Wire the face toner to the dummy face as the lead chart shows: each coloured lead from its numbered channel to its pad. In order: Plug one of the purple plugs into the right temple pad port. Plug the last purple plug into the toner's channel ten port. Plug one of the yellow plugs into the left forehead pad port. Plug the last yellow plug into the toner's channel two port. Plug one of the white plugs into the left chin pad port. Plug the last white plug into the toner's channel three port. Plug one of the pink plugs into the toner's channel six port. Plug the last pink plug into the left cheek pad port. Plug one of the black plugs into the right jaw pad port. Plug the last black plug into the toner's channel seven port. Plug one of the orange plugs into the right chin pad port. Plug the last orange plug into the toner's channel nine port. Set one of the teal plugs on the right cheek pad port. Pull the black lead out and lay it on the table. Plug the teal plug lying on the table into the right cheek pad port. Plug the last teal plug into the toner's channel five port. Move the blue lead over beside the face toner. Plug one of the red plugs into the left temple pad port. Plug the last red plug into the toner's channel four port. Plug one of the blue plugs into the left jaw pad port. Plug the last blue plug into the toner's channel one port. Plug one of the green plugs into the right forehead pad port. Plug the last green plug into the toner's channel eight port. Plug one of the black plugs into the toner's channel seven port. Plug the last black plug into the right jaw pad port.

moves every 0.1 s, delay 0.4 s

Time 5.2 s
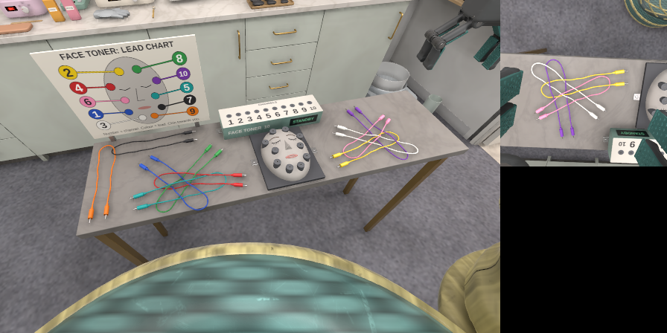C553 R606570363500600500400500501112e528460287

hold
R499498500
R499494500e500494500
R500488500e500487500
R500483499e500482501
R500478499e500480499
R499473500e500479497
R499476500e500479498
R500480500e500480501
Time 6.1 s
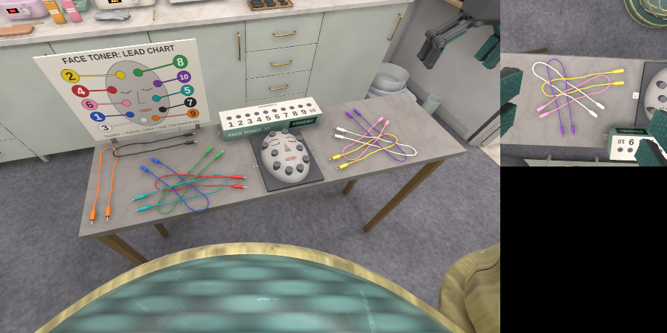C553 R606570363500600500400500501112e528460287

R500481500e500480501
R500479500e500480500
R499480500e500480500
R499480500e500480500
R500480500e500480500
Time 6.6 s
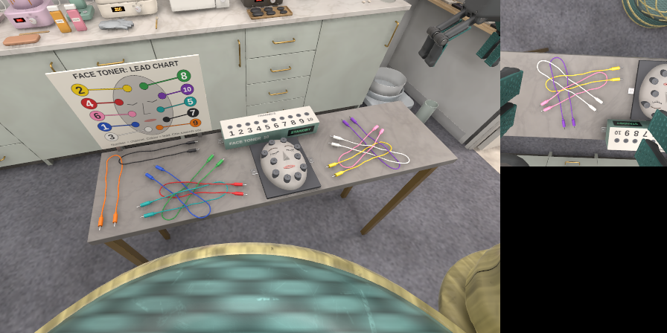C553 R606568363500600500400500501112e528460286

R500480500e500480500
R500480499e500480500
R500481499e500480500
R499480500e500480500
R499480500e500480500
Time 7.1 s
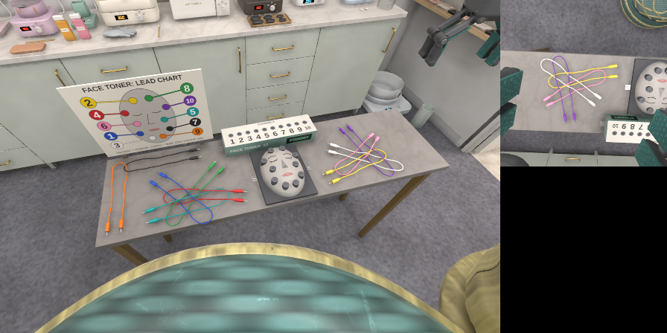C553 R606568363500600500400500501112e528461286

R500479500e500480500
R500480500e500480501
R500482500e500480502
R499487500e501481503
R499492500e501488502
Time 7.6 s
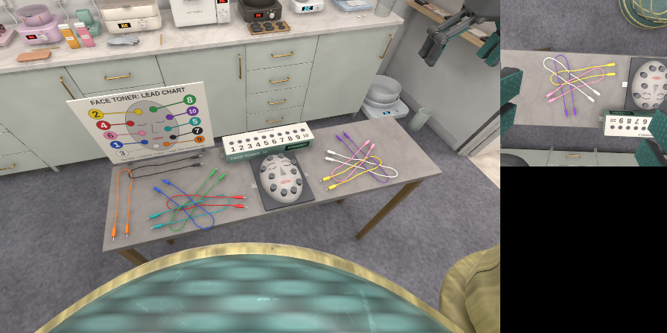C553 R606568363500600500400500501112e528460286

hold
hold
hold
hold
hold
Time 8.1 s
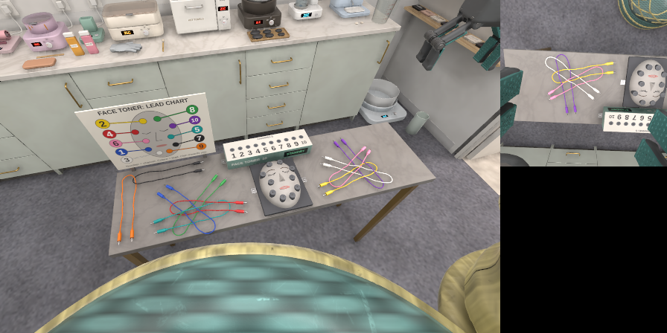C553 R606570363500600500400500501112e528460287

B500500499
B500500495
B500500489
B500500482
B500500475
R501500499 B500500468
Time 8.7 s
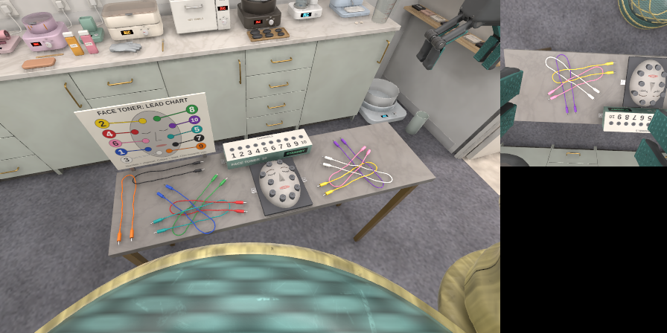C553 R606570363500600500400500501112e528460287

B500500462
R501499499 B500500456
B500500450
B500500445
R500500499 B500500440
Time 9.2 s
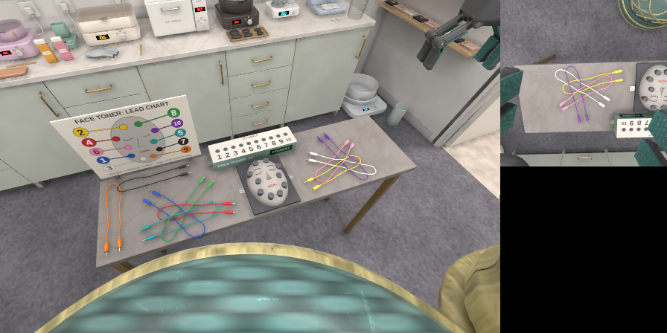C553 R606570363500600500400500501112e527460287

B500500436
R500499499 B500500431
R500499499 B500500427
B500500424
R500500499 B500500422
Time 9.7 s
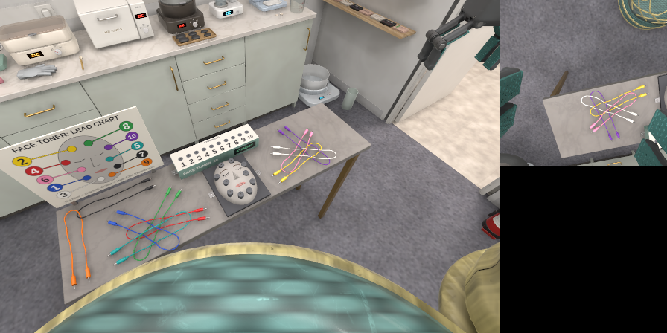C553 R606570363500600500400500501112e529460287

B500500420
B500500418
B500500416
R500499499 B500500416
B500500416
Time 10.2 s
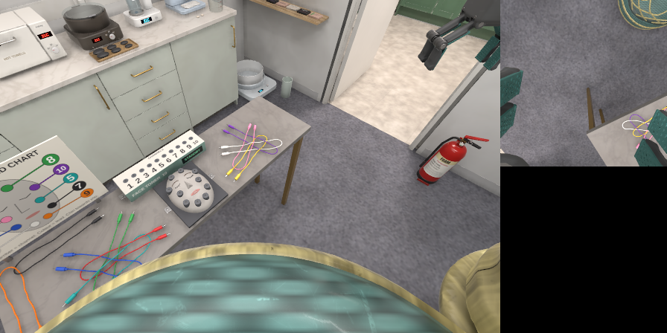C553 R606570362500600500400500501112e529460287

B500500416
B500500418
B500500420
B500500421
B500500424
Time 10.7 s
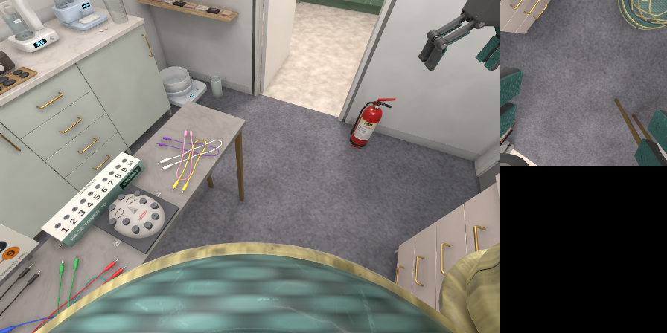C553 R607570362500600500400500501112e526460288

B500500428
B500500431
B500500435
B500500440
R498500501 B500500445
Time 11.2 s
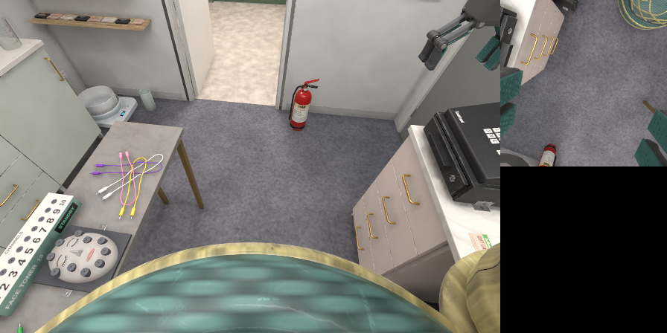C553 R607570362500600500400500501112e529460287

B500500451
B500500456
R499499500 B500500462
B500500469
B500500475
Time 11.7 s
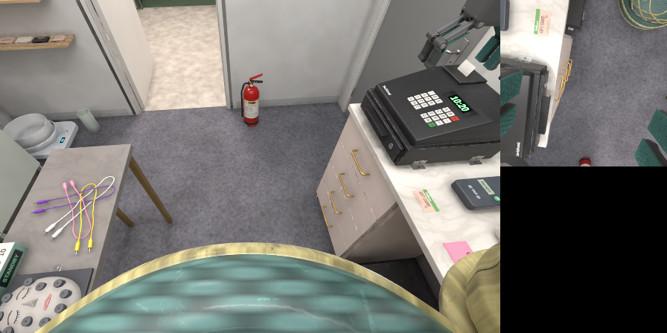C553 R606570363500600500400500501112e529460287

R498500501 B500500481
B500500488
hold
B506500499
B517500501
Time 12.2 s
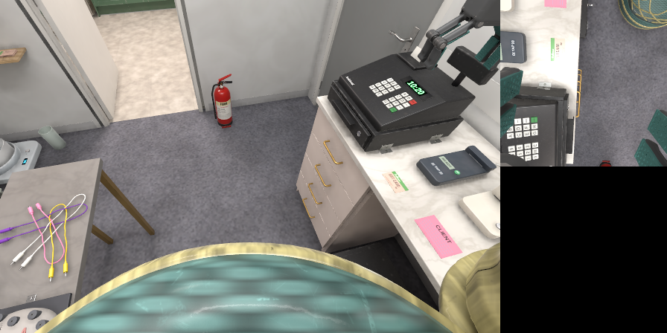C553 R606570363500600500400500501112e529460287

R499501503 B529500501
B540500500
B549500500
B555500500
B559500500
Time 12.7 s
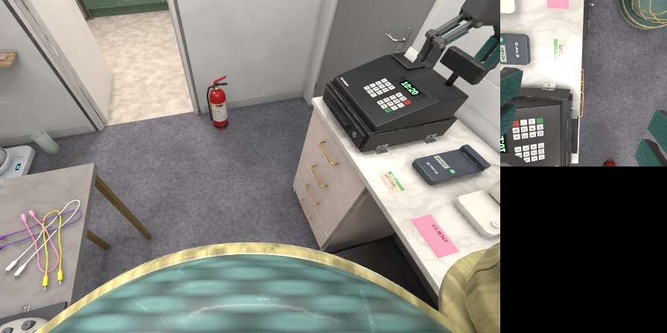C553 R606569363500600501400500501112e529460287

B560500500
B557500500
B552500500
B544500500
B533500500
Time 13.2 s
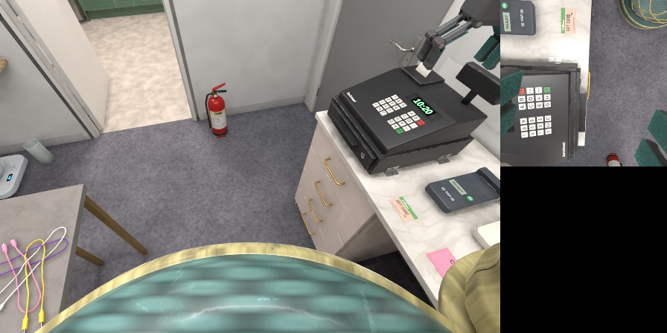C553 R606570363500600500400500501112e528460287

B521500500
hold
B501500503
B499500509
B500500515
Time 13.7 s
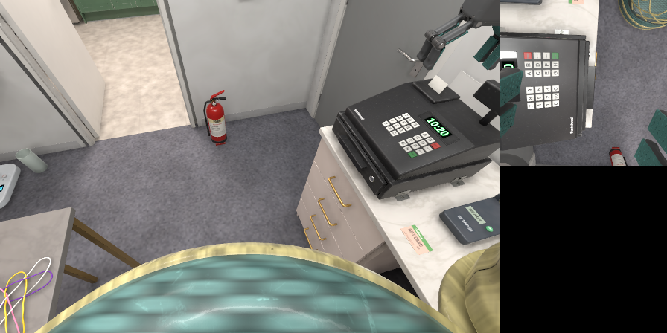C553 R606570363500600500400500501112e528460286

B500500521
R498501503 B499500527
B499500533
B499500538
B500500543
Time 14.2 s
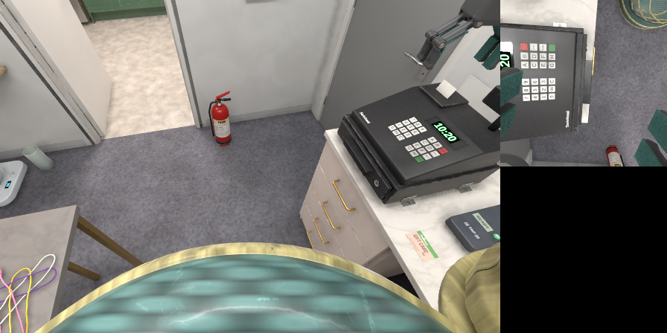C553 R606570363500600500400500501112e529460287

B500500549
R499500502 B500500554
B500500558
B500500562
B500500566
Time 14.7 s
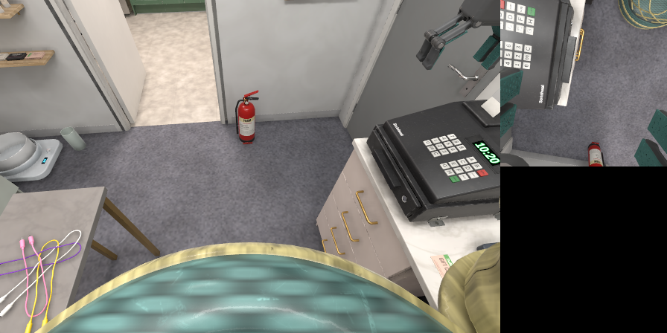C553 R606570363500600500400500501112e528460287

R499500500 B500500570
B500500573
B500500576
B500500578
R499500500 B500500581
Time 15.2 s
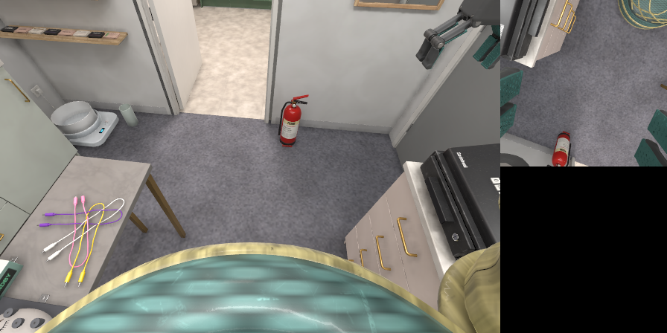C553 R605570363500600500400500501112e528460287

R499500500 B500500583
B500500584
B500500584
B500500584
B500500585
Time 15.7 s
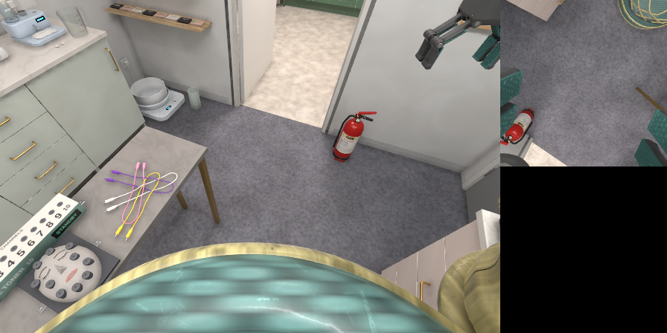C553 R605570363500600500400500501112e528460287

B500500585
B500500583
B500500582
B500500581
B500500578
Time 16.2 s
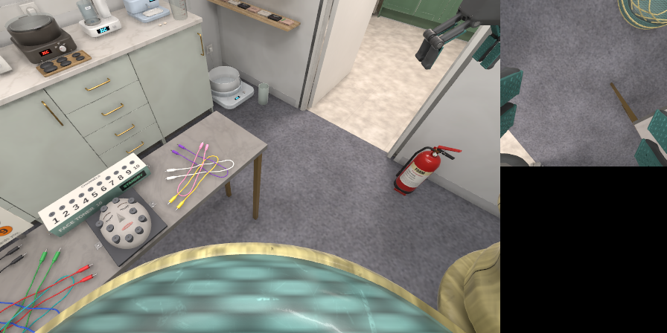C553 R605570363500600500400500501112e528460287

B500500575
B500500573
B500500570
B500500566
B500500562
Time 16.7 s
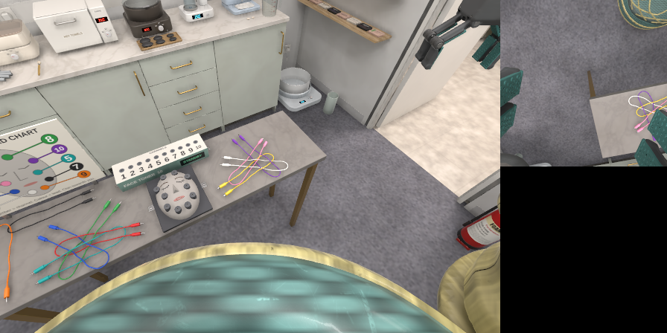C553 R605570363500600500400500501112e530460286

B500500557
R501500499 B500500553
B500500548
B500500543
B500500537
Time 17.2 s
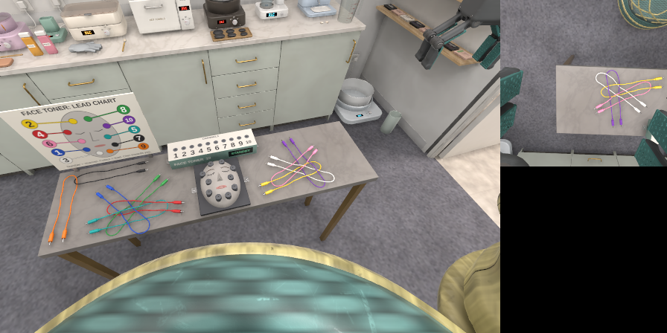C553 R605570363500600500400500501112e530460286

R500499499 B500500532
B500500526
B500500520
B500500515
R501500499 B500500509
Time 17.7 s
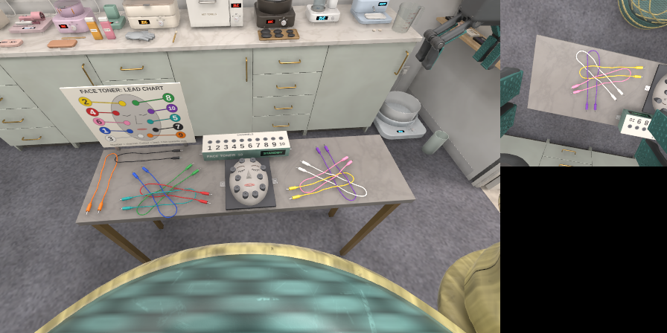C553 R606570363500600500400500501112e528460287

hold
hold
hold
R499501500
R496505502500501501500
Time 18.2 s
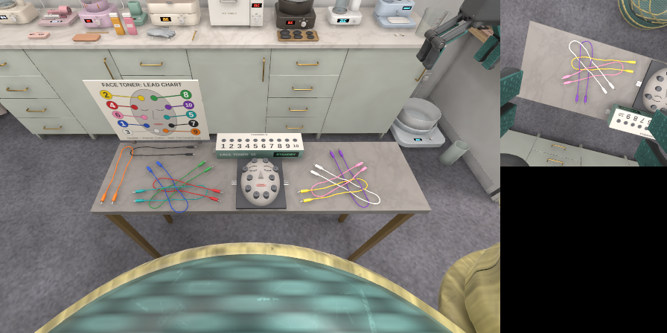C553 R606570363500600500400500501112e528460287

R493512505501502503500
R489519508502504506500
R485525511502506508500
R480531513503507510500
R475536514503509511500
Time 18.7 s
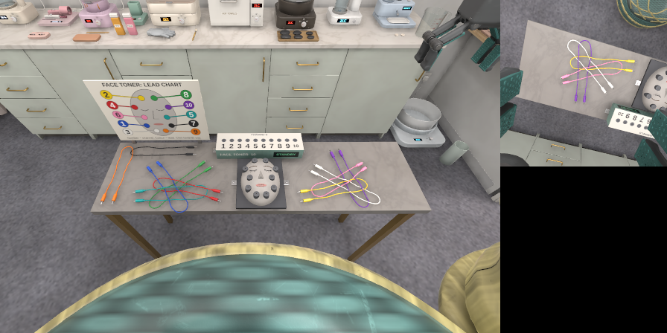C553 R604573364498600501400498503112e530460288

R470540514502512513500
R466543515502514515500
R463544515502516517500
R461544513501518518500
R459543511499520518500
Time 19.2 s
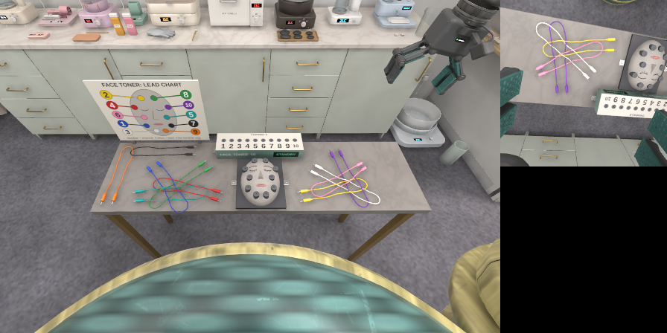C553 R594588370482598506403482516112e538462293

R457540509498522518500
R456538507496523519500
R458536505494524519500e546519519
R461533503492525519500e547520517
R463529501490526519500e546522515
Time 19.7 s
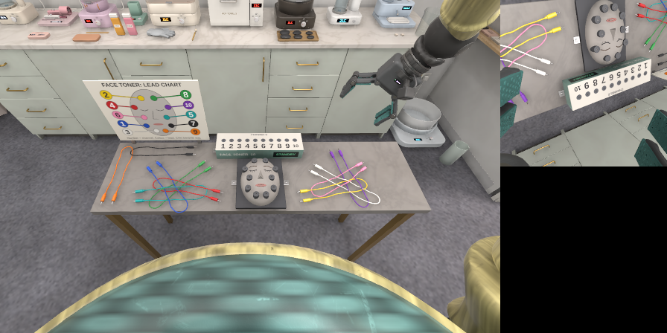C553 R571614379454587518427452549112e559469306

R464526498488525518500e544523514
R466522496487524517500e543524512
R470519494486524516500e541524510
R474517493485523515500e539524508
R476514491485520514500e536524507
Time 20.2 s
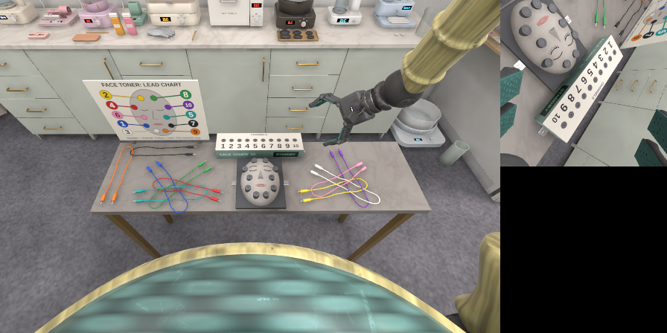C553 R549632381438572531477446581112e582480315

R478512491485518512500e532523505
R481510490486517511500e529521504
R484508491487515510500e526519503
R487506491488512509500e522517502
R489504492490510507500e519513500
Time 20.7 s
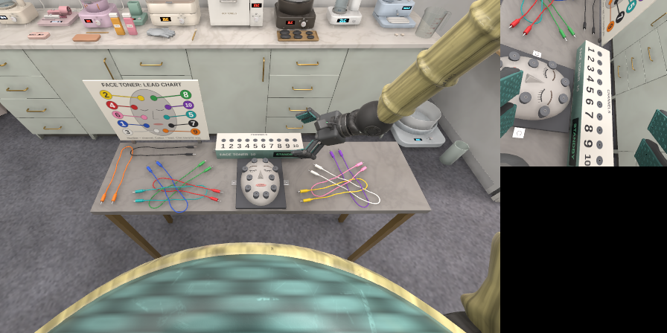C553 R536640378433564538521468592112e598491319

R491503494492507505500e515512500
R493502495494505504500e511509500
R496501496496503503500e508506500
R498500498e504503500
Re501501500
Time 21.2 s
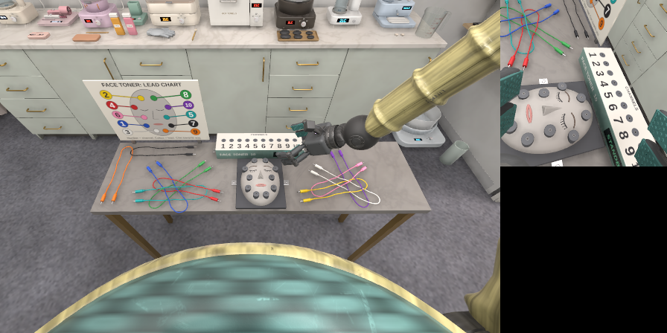C553 R529644374433562540547494588112e611500320

R499500500500500500500
hold
R500500500500500500460
R507500503500501500460
R518500509500502500460
R530504515501504501460
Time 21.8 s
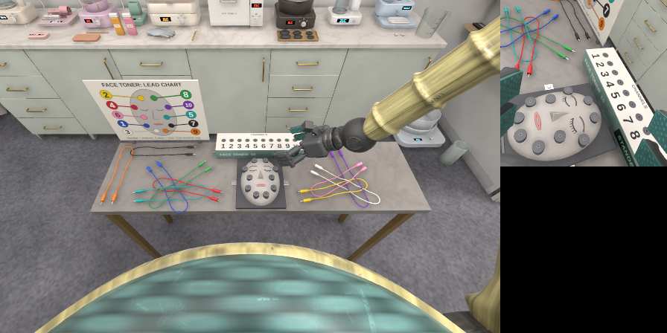C553 R527645372432561540551500586112e614503320

R540511519502509503472
R543518520503513504500
R541521519504516504500
R540523518504518504500
R540524517505518504500
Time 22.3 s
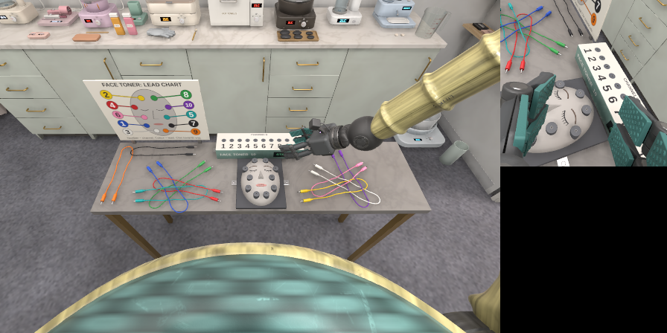C553 R535645376433561542554500584056e621505318

R540524518505518504500
R540525518505519504500
R538526517506519503500
R537526517506518502500
R537526517506518502500
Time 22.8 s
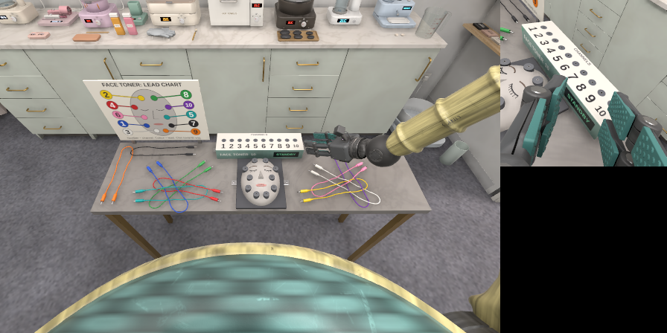C553 R558657386444552564575500566044e630517319

R537526517506519502500
R536527518506518502500
R536528520506517501500
R535527519505513500500
R531523519503509500500
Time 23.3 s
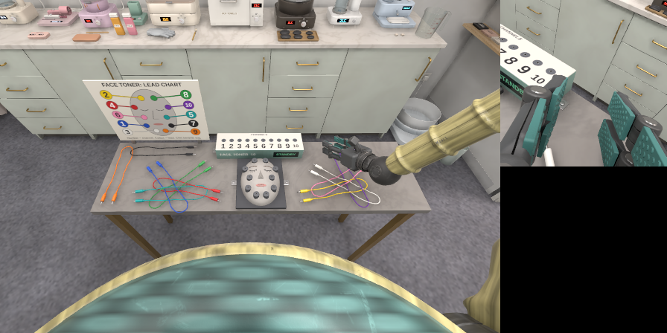C553 R579671395466542584593500538044e636535323

R520519516502505500500
R507518512
R500513507
R498505503
hold
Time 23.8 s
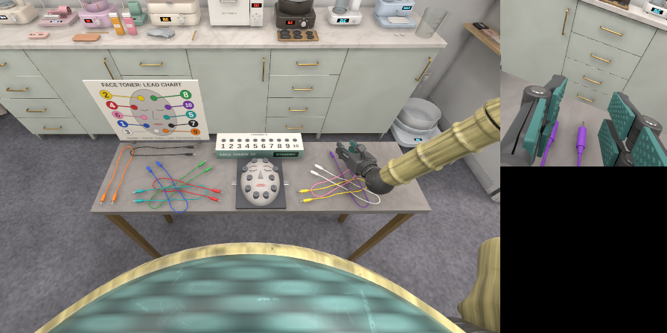C553 R598685405488533593599500513044e638553327

hold
hold
R499500500
hold
hold
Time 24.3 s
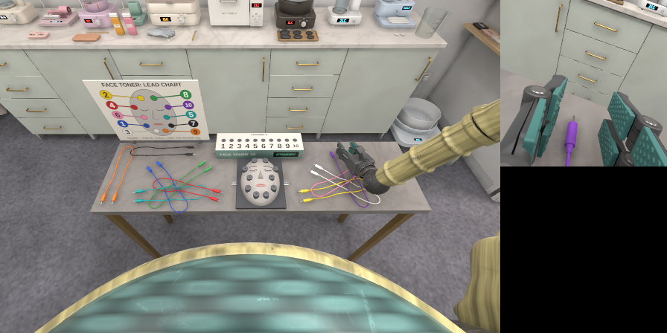C553 R600691409490532594599500511044e637559329

R499499500
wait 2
R499501500500500500482
R499507501500498500500
R499514502500497500500
R499514501500497500500
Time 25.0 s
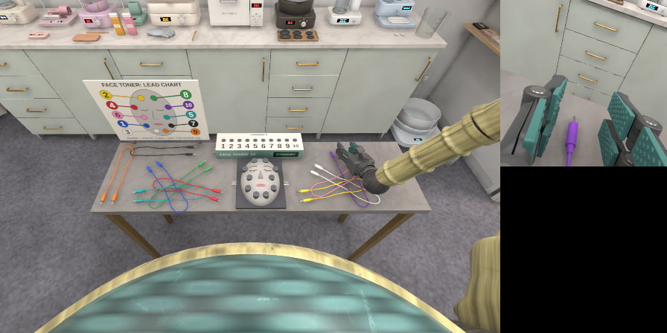C553 R600691409490533594599500511044e637559329

R500510501500498500500
R500506500
R500503499500499500500
hold
R499499500
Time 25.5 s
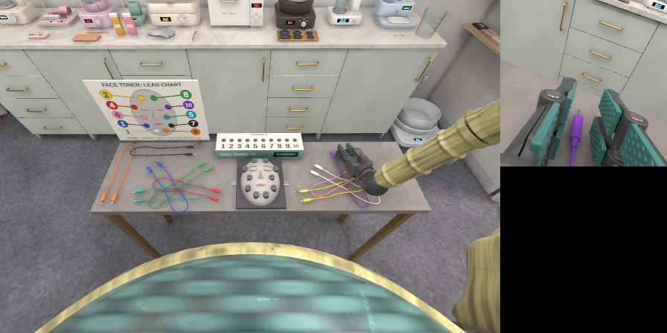C553 R600695410486533594599500514026e636563331

R499499500
R499499500500500500485
hold
hold
hold
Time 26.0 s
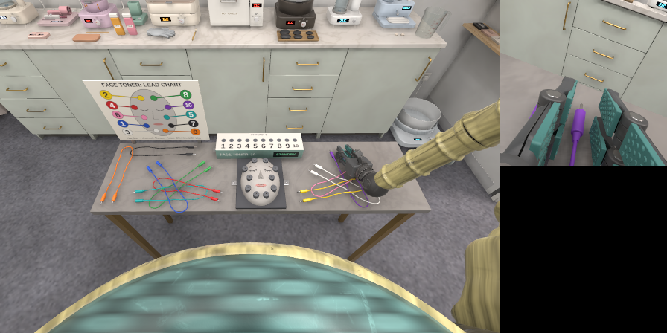C553 R600697410485533593599500516026e636564331

R500502500500500500497
R500506500
R500508500
R500507500
R500507500499500500494
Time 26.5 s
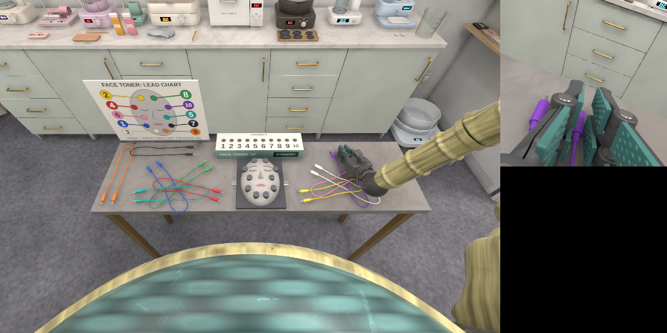C553 R600697410485533593599500516012e636564331

R500507500499500500494
R500507500498500500494
hold
hold
hold
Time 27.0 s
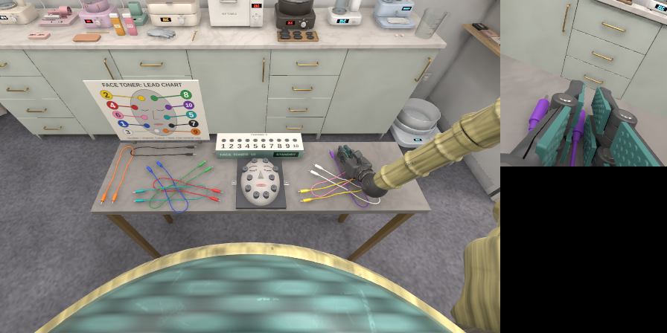C553 R600697410485531594599500516011e636566332

hold
hold
hold
R500494497
R501480494
